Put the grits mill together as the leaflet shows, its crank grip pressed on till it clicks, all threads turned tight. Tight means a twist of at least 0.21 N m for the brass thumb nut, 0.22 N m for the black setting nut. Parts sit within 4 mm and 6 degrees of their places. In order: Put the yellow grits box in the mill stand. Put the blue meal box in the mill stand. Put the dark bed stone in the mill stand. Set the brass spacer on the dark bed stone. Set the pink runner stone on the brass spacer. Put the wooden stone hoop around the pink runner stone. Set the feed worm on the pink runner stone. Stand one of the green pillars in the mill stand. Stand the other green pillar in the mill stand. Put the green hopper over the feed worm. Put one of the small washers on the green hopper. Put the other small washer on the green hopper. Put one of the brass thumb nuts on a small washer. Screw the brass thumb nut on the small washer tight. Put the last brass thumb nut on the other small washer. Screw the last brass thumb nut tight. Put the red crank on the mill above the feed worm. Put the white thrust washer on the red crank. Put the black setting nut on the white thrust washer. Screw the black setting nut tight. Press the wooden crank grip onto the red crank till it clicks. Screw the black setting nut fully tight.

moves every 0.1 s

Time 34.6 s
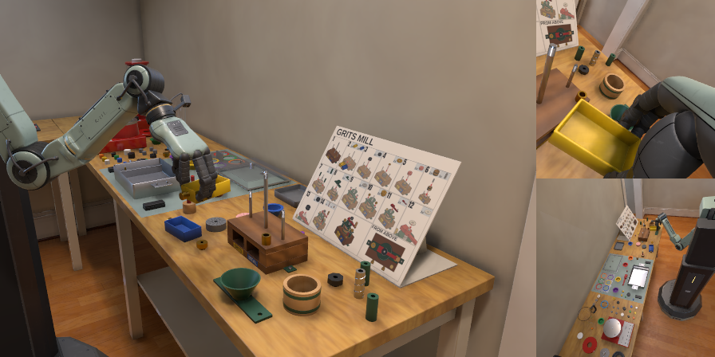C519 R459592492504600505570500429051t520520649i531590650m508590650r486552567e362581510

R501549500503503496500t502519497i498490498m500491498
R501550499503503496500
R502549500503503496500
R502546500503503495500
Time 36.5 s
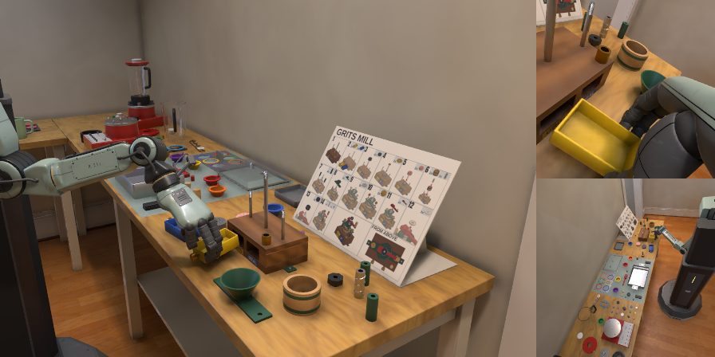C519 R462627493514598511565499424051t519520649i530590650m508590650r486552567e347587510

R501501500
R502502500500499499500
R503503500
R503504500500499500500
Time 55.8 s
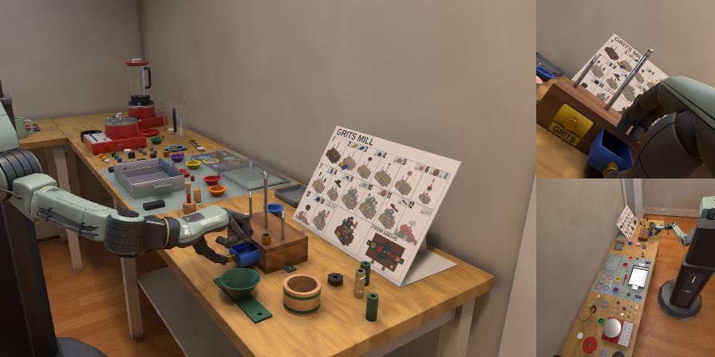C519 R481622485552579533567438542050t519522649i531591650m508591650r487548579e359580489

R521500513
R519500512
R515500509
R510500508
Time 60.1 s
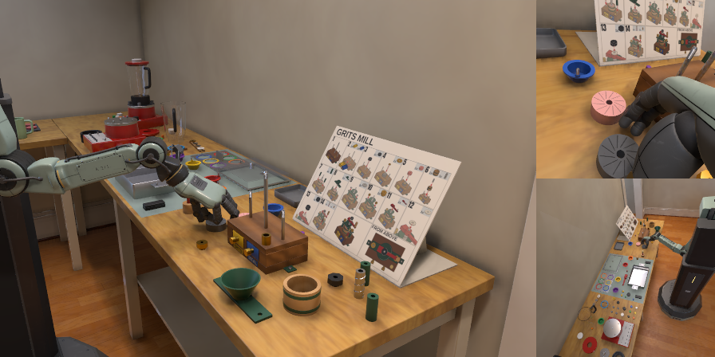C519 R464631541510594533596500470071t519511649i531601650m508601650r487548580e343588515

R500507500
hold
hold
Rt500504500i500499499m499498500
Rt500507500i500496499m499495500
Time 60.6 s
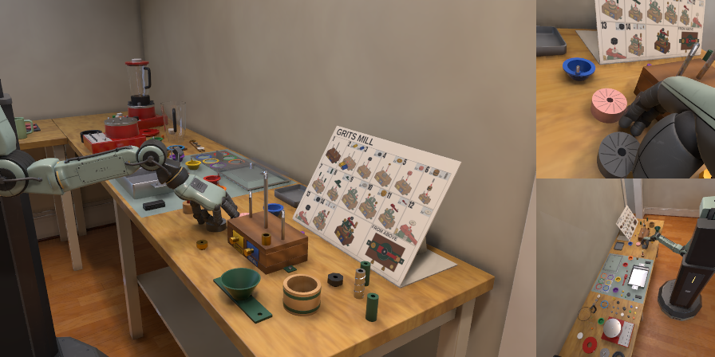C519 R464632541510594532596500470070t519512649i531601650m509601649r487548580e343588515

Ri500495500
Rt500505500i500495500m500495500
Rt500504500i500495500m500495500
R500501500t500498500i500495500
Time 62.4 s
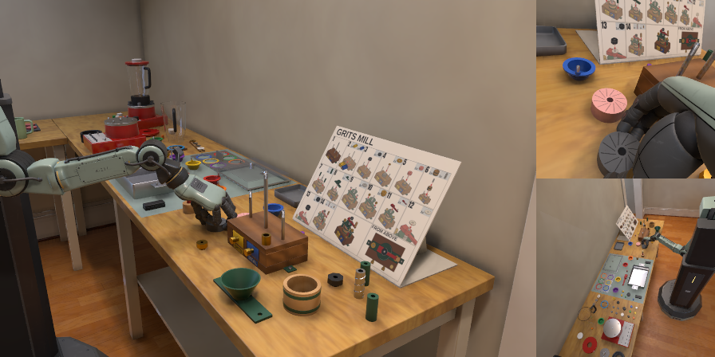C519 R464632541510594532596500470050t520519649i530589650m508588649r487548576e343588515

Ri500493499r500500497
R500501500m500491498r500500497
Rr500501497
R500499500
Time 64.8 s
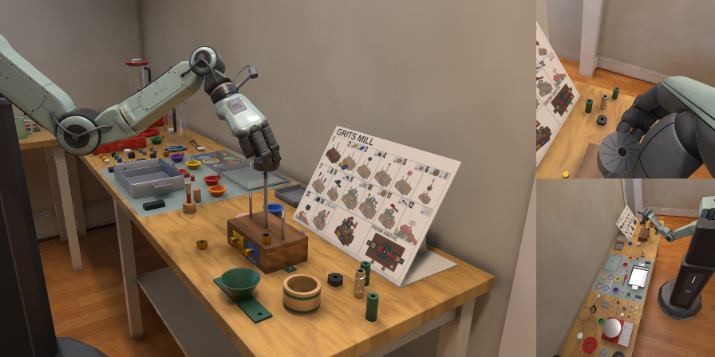C519 R499577507531594514539501408049t519519648i531588650m508587649r486551567e389563518

hold
hold
hold
R499502500499500500500
R500504500498499501500
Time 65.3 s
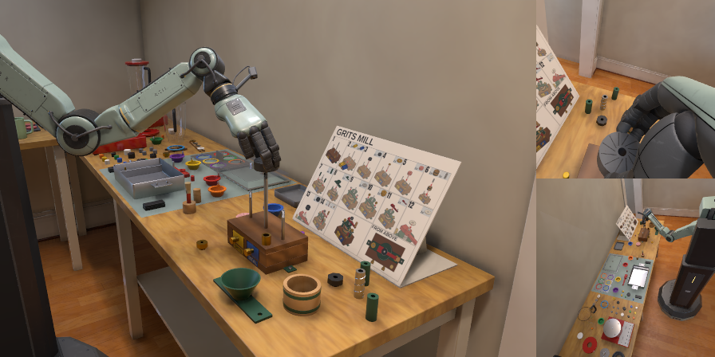C519 R499577507532594513538500408049t519519648i531588650m508587649r486551567e388563518

R500505500498499501500
R500504500
R499504500
R500503500
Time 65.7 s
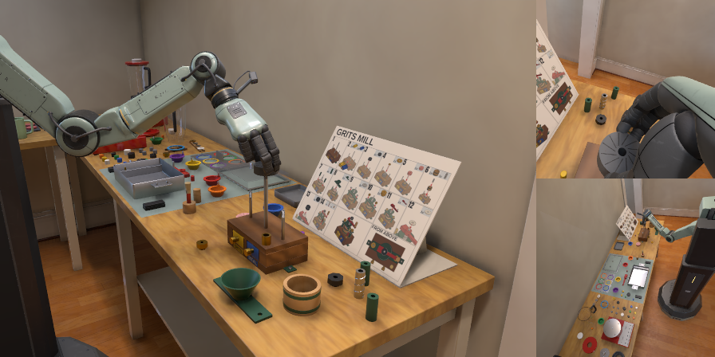C519 R499580507531594512539499408049t519519648i531588650m508587649r486551567e388564518

R500502500
hold
hold
Rt500513498r500501500
R499500500
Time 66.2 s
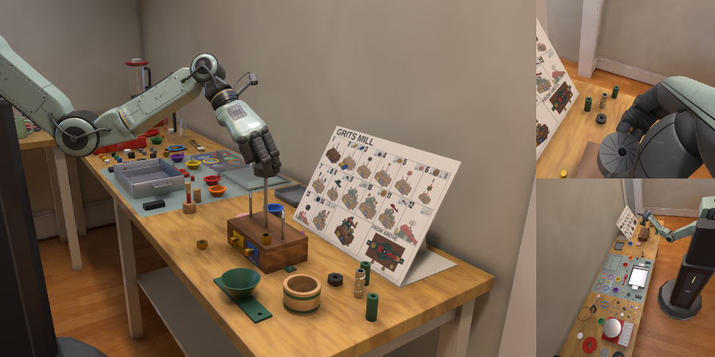C519 R499580507531594512539499408049t519519648i531588650m508587649r486551567e388564518

R499509500
R500520500
R500527500
R500530499
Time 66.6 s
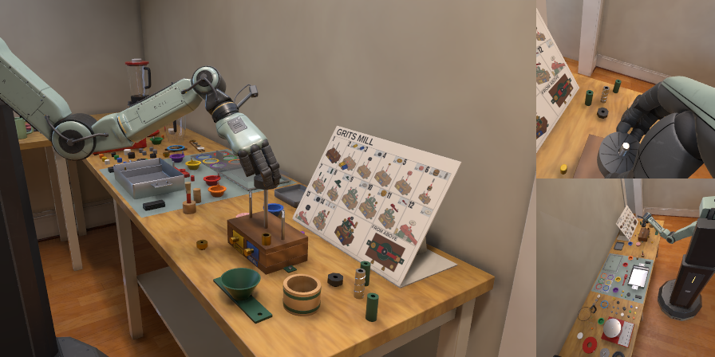C519 R499590507530595512539499408049t519519648i531588650m508587649r486552567e385566518

R500533499
R500532500
R499533500
R500533500501501500500
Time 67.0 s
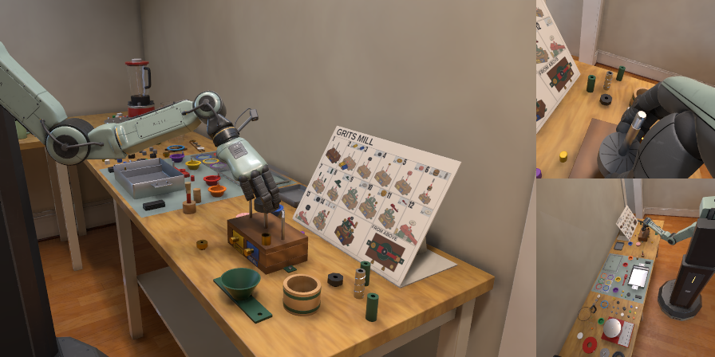C519 R499605507530595512539499408049t519519648i531588650m508587649r486552567e382569518

R500529500
R499524500
R499518500
R499513500
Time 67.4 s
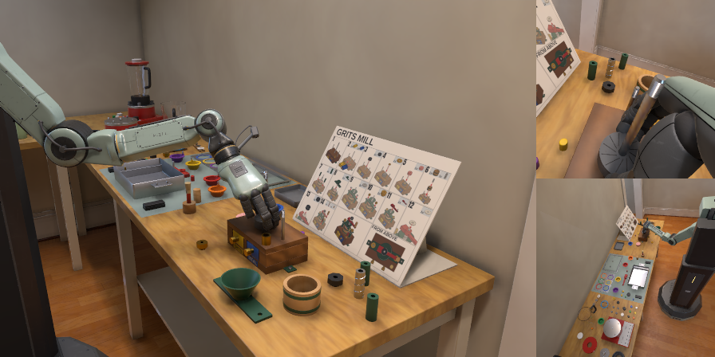C519 R499614507530594512538500408049t518519648i531588650m508587649r486552567e381570518

R500506500
hold
hold
Rt501511499
Rt500505500i500498500m500497500
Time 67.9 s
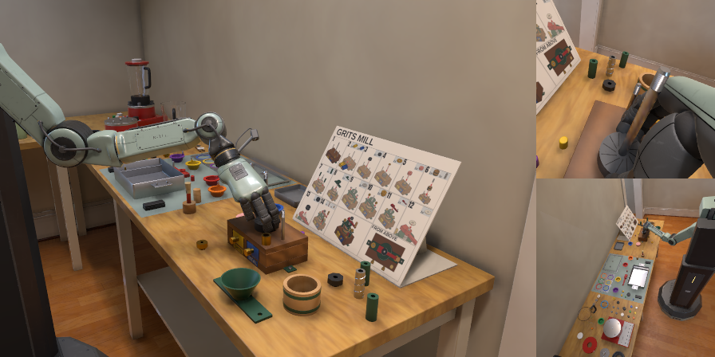C519 R499616507530594512538500408049t518519648i531588650m508587649r486552567e380570518

Rt500499500i500501500m500501500
hold
Ri500501500m500501500
Rt500499500i500501500m500501500
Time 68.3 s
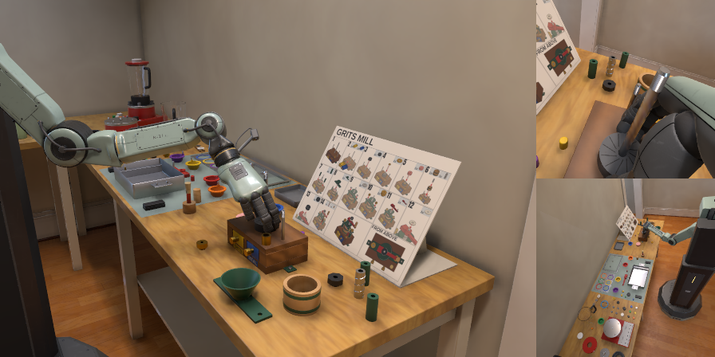C519 R499615507530594512538500408053t518517648i531589650m508589650r486552567e381570518

Rt500498500i500503500m500502500
Rt500494500i500507500m500507500r500499502
Rt501494500i500509500m500510500r500499506
Rt501497500r500499506
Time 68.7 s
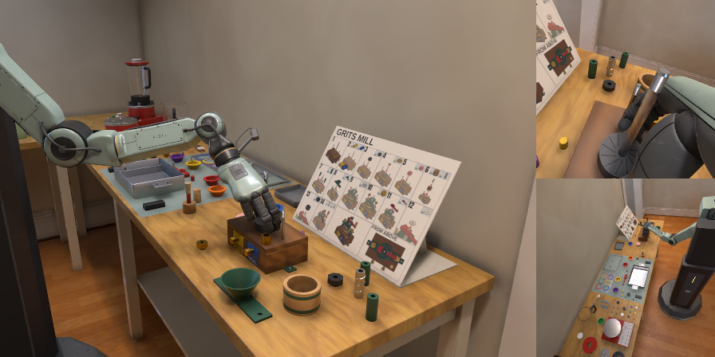C519 R499615507531594512538500408066t519512648i531597650m508597650r486551571e381570518

Rt501500500r500499507
Rr500499506
Ri500501500r501498505
hold
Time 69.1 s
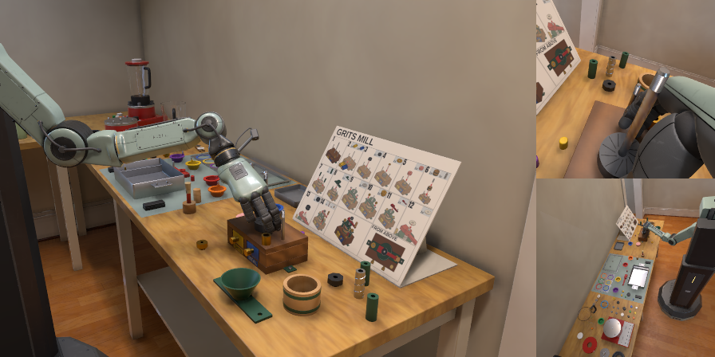C519 R499615507530594512538500408068t519512648i531599650m508599650r487548579e381570518

Rr500499502
R500493500r500500501
R500485500
R500476500
R500471500
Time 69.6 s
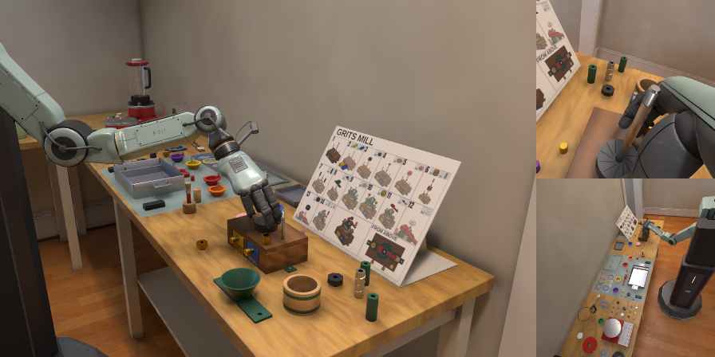C519 R499609507531594512538500408068t519512648i531600650m508599650r487548580e381569518

R500471500
R500475500
R500480500
R500484500
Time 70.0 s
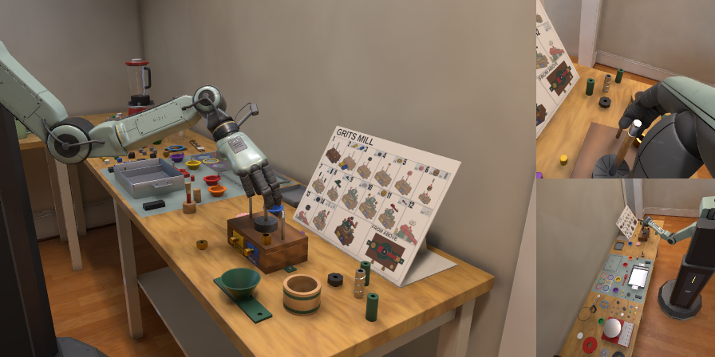C519 R499598507531594512538500408068t519512648i531600650m508599650r487548580e383568518

R500491500
hold
hold
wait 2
Rt500498501i499503501m500497499
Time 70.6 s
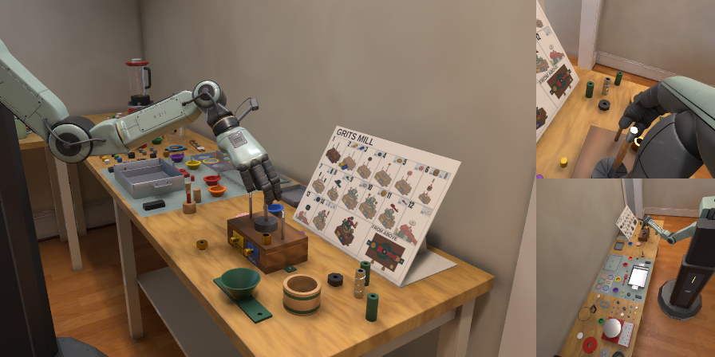C519 R499596507530594512538500408068t519512648i531600650m508599650r487548580e384567518

Rt500492501i496511501m499481490
Rt500483501i493517501m499462471
Rt500479499i493516499m500460453
Rt500484497i495513497m499476456
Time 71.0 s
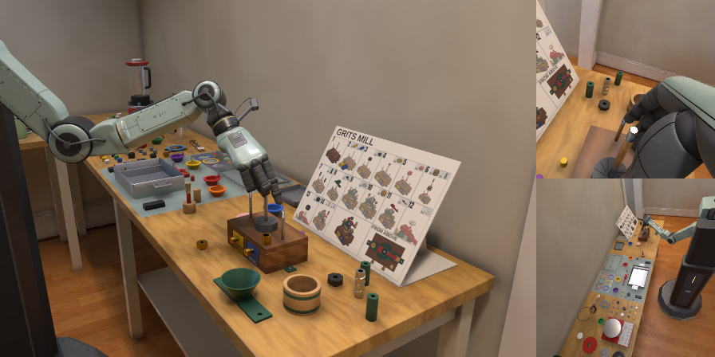C519 R499596507530594512538500408075t519495650i525617651m507560619r487548580e384567518

Ri495508498m501492473
Rm501499489
Rt500499500m501500495
R500499499t500505501i499499500
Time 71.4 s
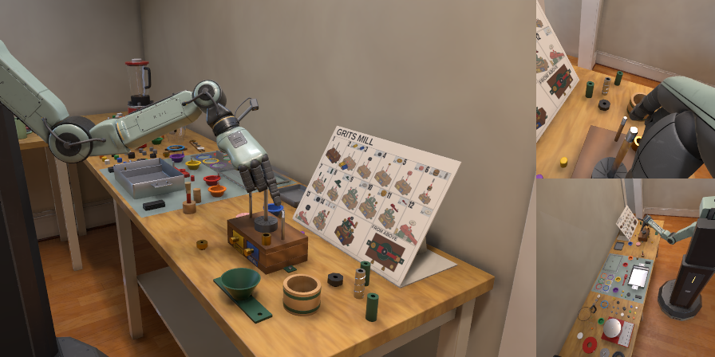C519 R499596507530594512538500408082t519487647i520624649m508553591r487548580e384567518

R495498492t500510501i499497501m500500499
R489497482t501512501i500494501
R482496471t500511500i500493500
R478493462t500510500i500491500
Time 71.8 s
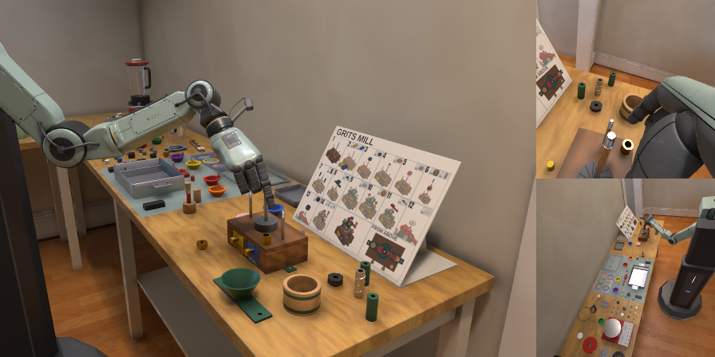C519 R494595500531594512538500408065t520500649i519616650m508553590r487548580e380570515

R475493457500499500500t500510500i500491500
R473493456t500511500i500490500
R473493456t500511500i500490500
R474493456t500511500i500490500
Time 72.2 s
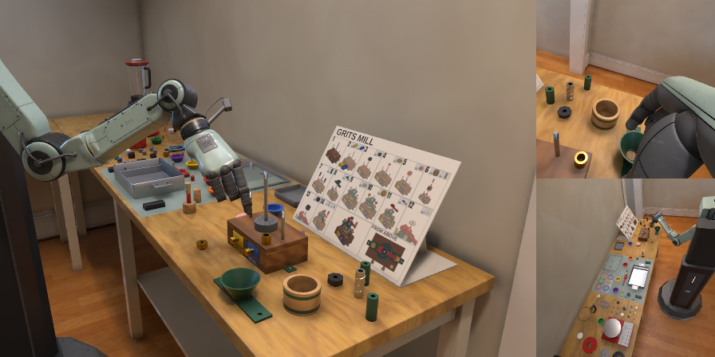C519 R483592481531594513539500408046t519513649i519604650m508553590r487548580e372576506

R474494456500500500500t500510500i500490500
R474494458t500507500i500489500
R477494462t500501500i500495500
R480495468500500500500t500502500i500495500
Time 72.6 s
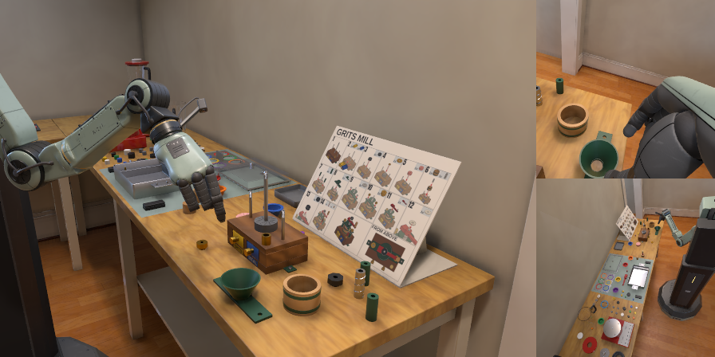C519 R472589462531594513540500408031t519523649i520592650m508553590r487548580e366579499

R485496475t500501500
R490497482t500499500i500499500
R494498490t500499500i500499500
Rt500505499i500494499m500500499r500500499
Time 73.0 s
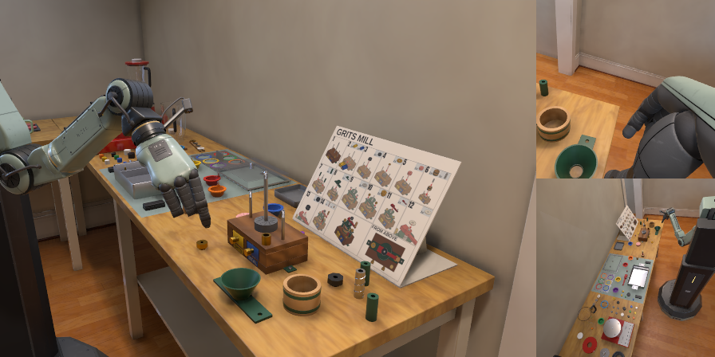C519 R467588454531594513540500408030t519522649i520590650m508553590r487548580e364579496

Rt500501500i500499500m500499500r499500500
Rt500502500i500498500m500500501r499500500
Rt500499500i500501500m500500501r500500501
Rr501500500 B497500499
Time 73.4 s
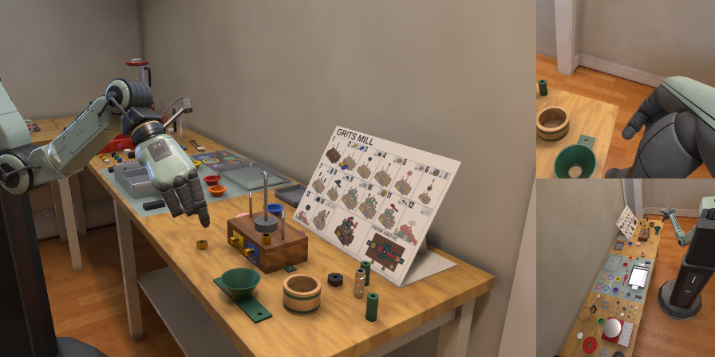C519 R467588454531594513540500408026t519525648i520588650m508552590r486548580e364579496

Rt500499500 B491500499
B483500499
B476500499
B468500499
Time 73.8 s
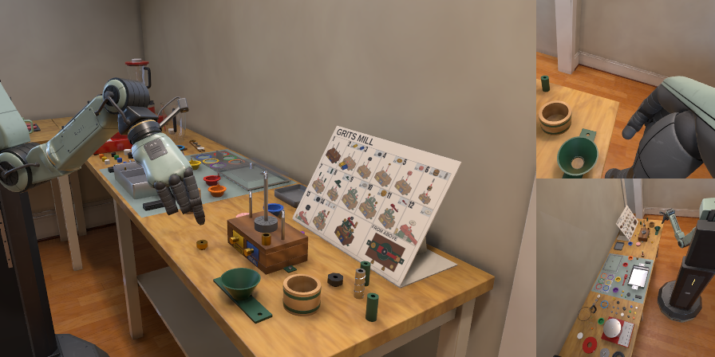C519 R464588459531594513539500408027t519524648i520588650m508552590r487548580e360579501

B462500499
B456500499
B451500498
B446500498
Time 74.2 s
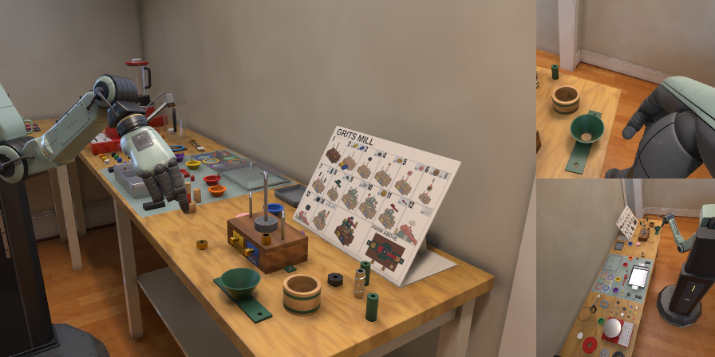C519 R453588474531594513539500408027t519524648i520588650m508552590r487548580e350579517

B442500498
B440500498
B439500497
B438500497
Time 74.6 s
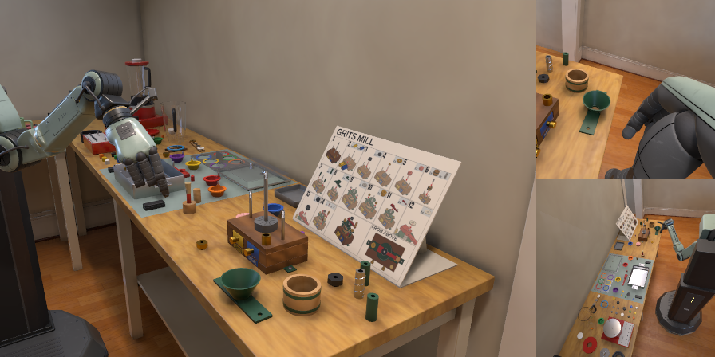C519 R438588495531594513538500408027t519524648i520588650m508552590r487548580e335579539

B437500498
B438500498
B440500498
B443500498
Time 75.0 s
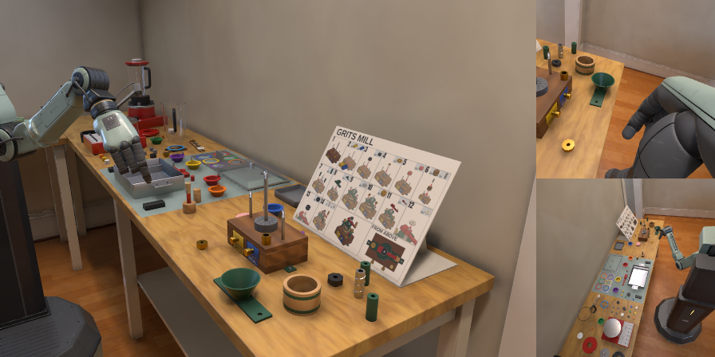C519 R423588517531594512538500407027t519524648i520588650m508552590r487548580e320579561

B448500498
B453500498
B457500498
B463500498
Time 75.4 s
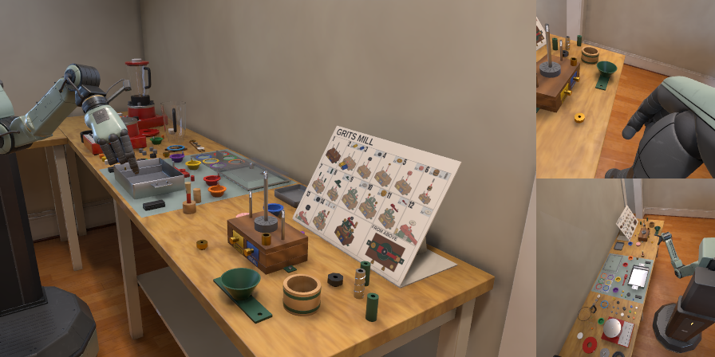C519 R411588535531594512537500407027t519524648i520588650m508552590r487548580e309579579

B470500499
B477500499
B485500500
B493500500
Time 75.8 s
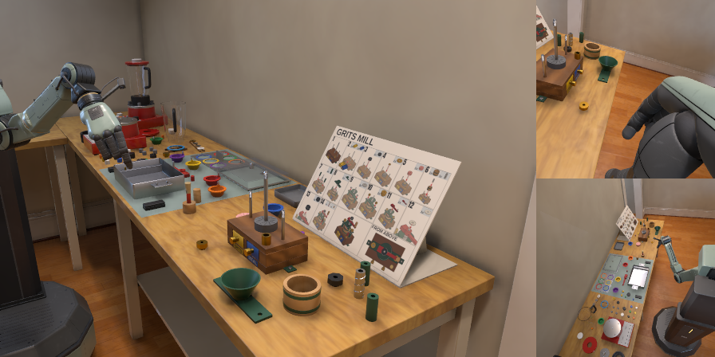C519 R405587543531594512537499407027t519524648i520588650m508552590r487548580e303579588

B498500502
B500500505
B501500510
B502500516
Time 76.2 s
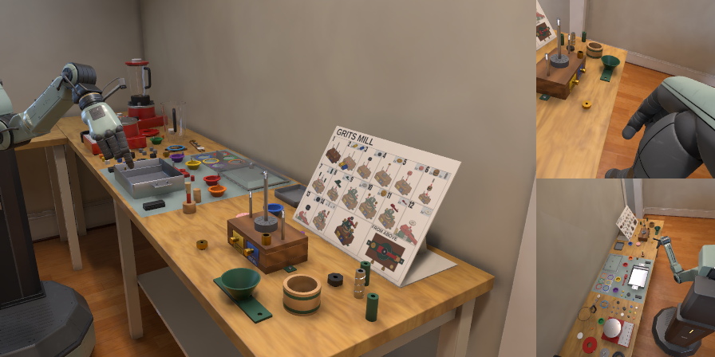C519 R406588545531594513538500408027t519524648i520588650m508552590r487548580e303579589

B502500521
B502500525
R501500501500499500500 B503500528
B503500533
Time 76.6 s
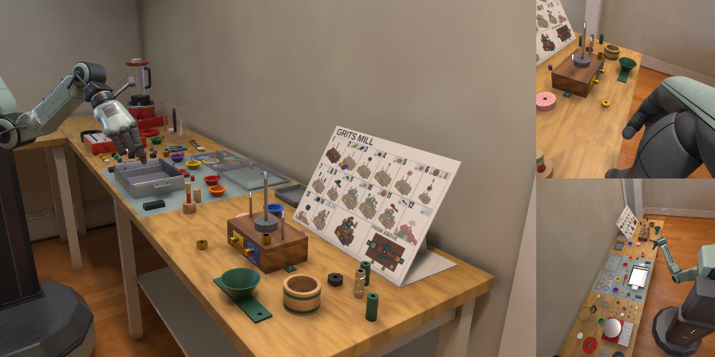C519 R412588556530594515545500411027t519524648i520588650m508552590r487548580e306579592

B504500537
B504500541
B504500545
B504500549
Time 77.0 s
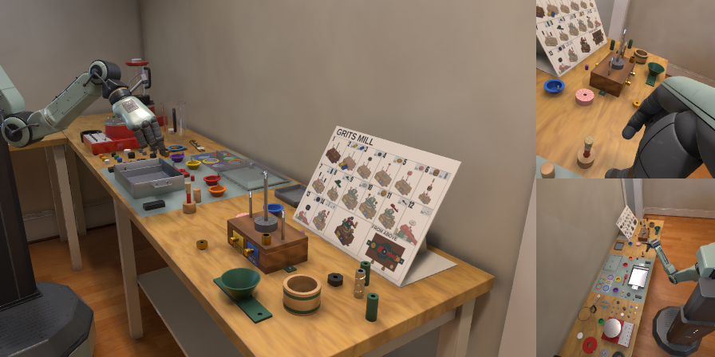C519 R420588576528594519556500417027t519524648i520588650m508552590r487548580e310579598

B505500552
B506500555
B506500558
B506501561
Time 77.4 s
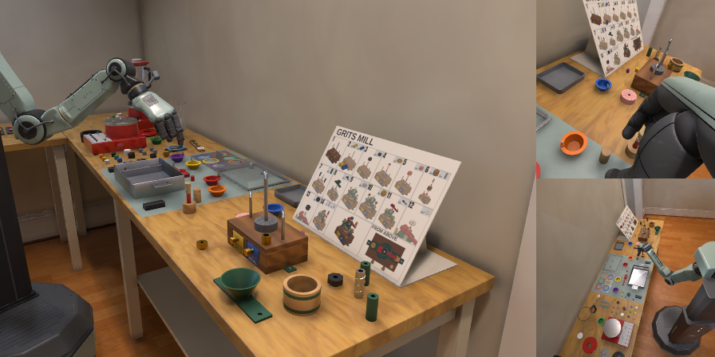C519 R426588603524594523569500428027t519524648i520588650m508552590r487548580e315579607

R500500501 B506501564
B506501565
B506501566
B506501568
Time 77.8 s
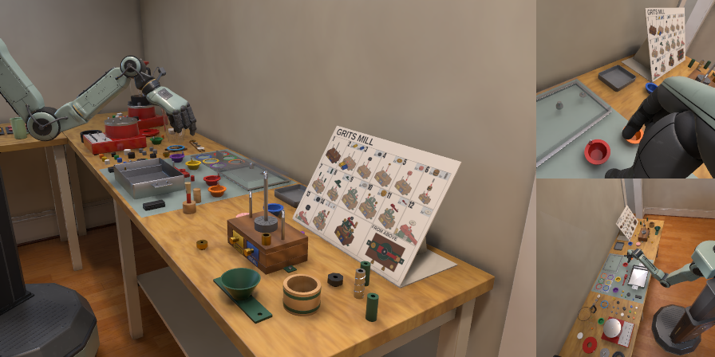C519 R428588637519594527582500443027t519524648i520588650m508552590r487548580e318579618

B507501569
B507501570
B507501570
B506501570
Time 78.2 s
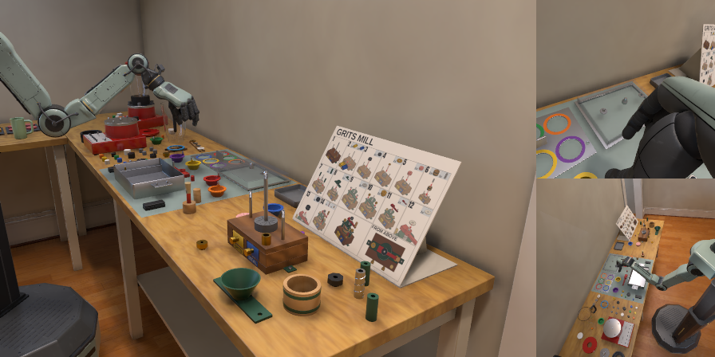C519 R422588673513594531592500462027t519524648i520588650m508552590r487548580e319579631

B506501570
B506501570
B507501569
B507501567
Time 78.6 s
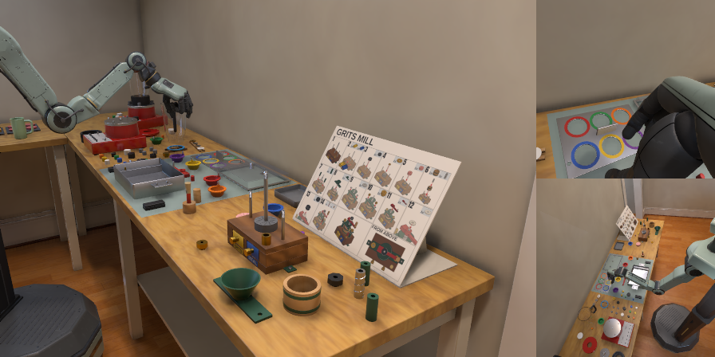C519 R409588707506594533598500483027t519524648i520588650m508552590r487548580e317579644

B506501565
B506501564
B506501562
B505501559
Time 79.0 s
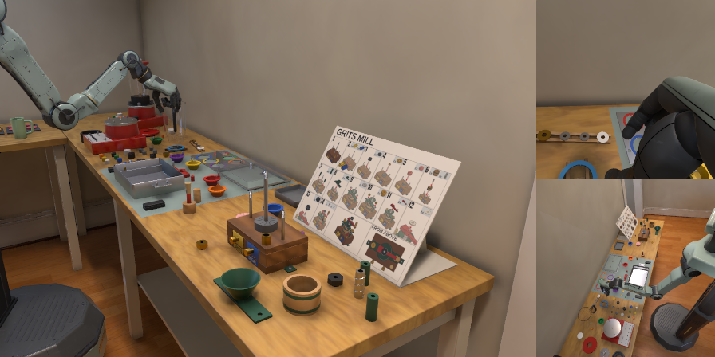C519 R391588735500594534600500502027t519524648i520588650m508552590r487548580e313579655

B505501556
B505501554
B504501551
B504501547
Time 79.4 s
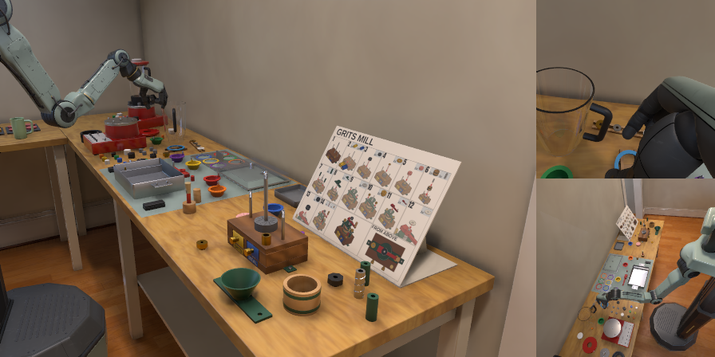C519 R371588755494594533598500519027t519524648i520588650m508552590r487548580e307579663

B504501543
B503501539
R501500499 B503501535
B503501531
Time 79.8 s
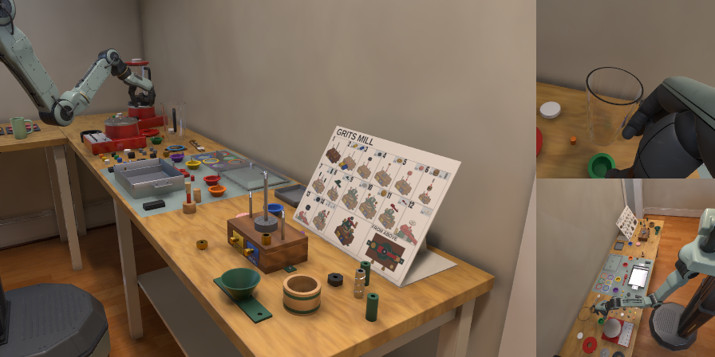C519 R355588768490594532595500531027t519524648i520588650m508552590r487548580e303579669

B502501526
B501501522
B501501518
R501500499 B501501513
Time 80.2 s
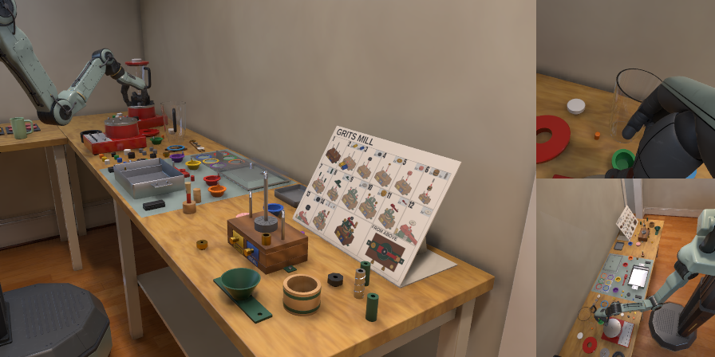C519 R345588774488594531593500537027t519524648i520588650m508552590r487548580e300579671

B501501508
hold
hold
hold
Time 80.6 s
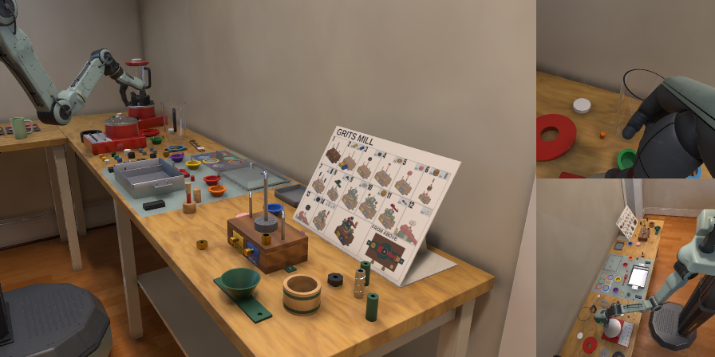C519 R344588775487594531592500539027t519524648i520588650m508552590r487548580e300579672

hold
R506503490 B500500500
R512507479
R519510469
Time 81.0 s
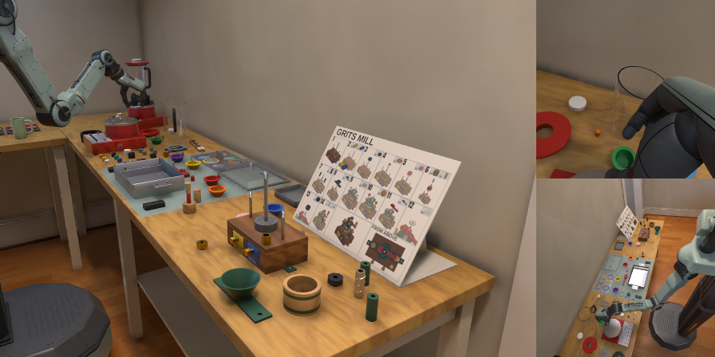C519 R346589771487594531592500539027t519524648i520588650m508552590r487548580e300581668

R525512463
R531516462
R535519466500499500500
R540521474
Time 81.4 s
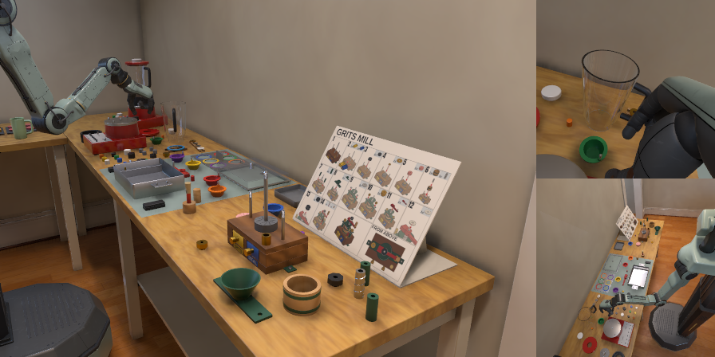C519 R359596755487594531592500539027t519524648i520588650m508552590r487548580e301585657

R544522482
R547522490
R548522498
R547521507
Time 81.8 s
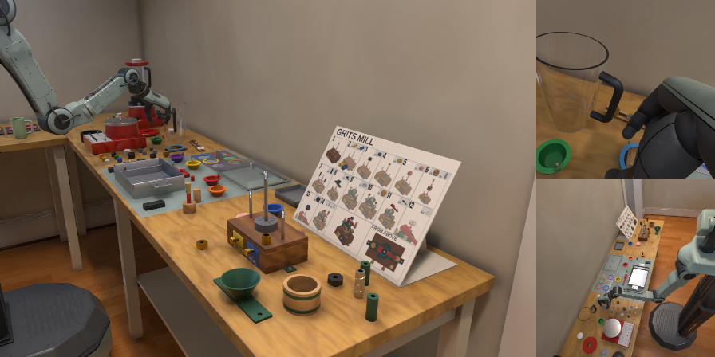C519 R379606750486594531592500540027t519524648i520588650m508552590r487548580e308584656

R546520515
R541518523
R537515528501500499500
R530512529
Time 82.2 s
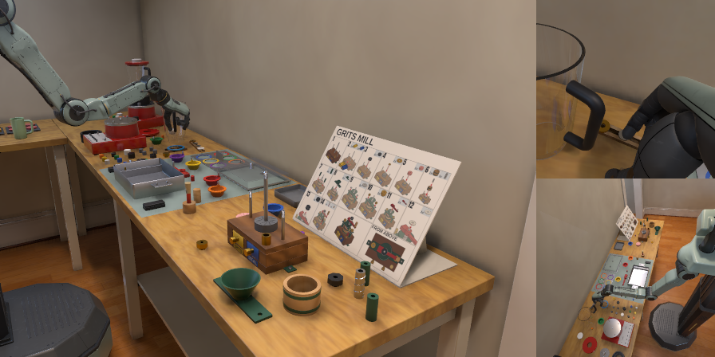C519 R398614759486594531591501540027t519524648i520588650m508552590r487548580e320576665

R524509528500500499500
R518506523
R513504517
R506502510
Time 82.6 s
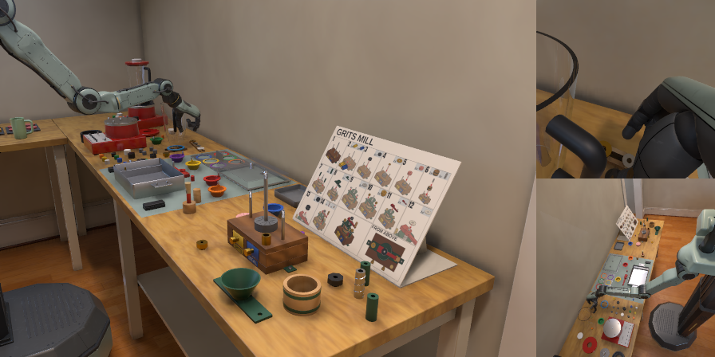C519 R406618769486594531591501541027t519524648i520588650m508552590r487548580e328568673

hold
hold
hold
hold
